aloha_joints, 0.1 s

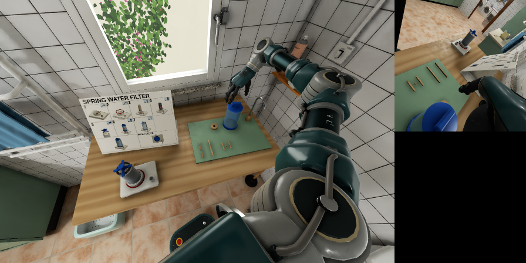R joints 86 71 -89 54 127 -98 -106, 475 -497 226, 0 1 -100, 1 100 1, 96, tips 16 -13 123, 24 101 126, 6 106 125, -10 40 66, -21 39 60. Torso joints 806. Base. Head -31 53. Camera 117 -46 658, 51 -31 -80, -51 -86 0
[1.509, 1.247, -1.557, 0.937, 2.211, -1.708, -1.845, 1.00, 0.016, -0.013, 0.123, 0.024, 0.101, 0.126, 0.006, 0.106, 0.125, -0.010, 0.040, 0.066, -0.021, 0.039, 0.060, 0.806, 0.000, 0.000, 0.000, -0.540, 0.926]

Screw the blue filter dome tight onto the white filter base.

[1.509, 1.228, -1.556, 0.897, 2.197, -1.728, -1.862, 1.00, 0.015, -0.013, 0.123, 0.024, 0.105, 0.124, 0.006, 0.106, 0.125, -0.010, 0.040, 0.066, -0.021, 0.039, 0.059, 0.806, 0.000, 0.000, 0.000, -0.540, 0.925]
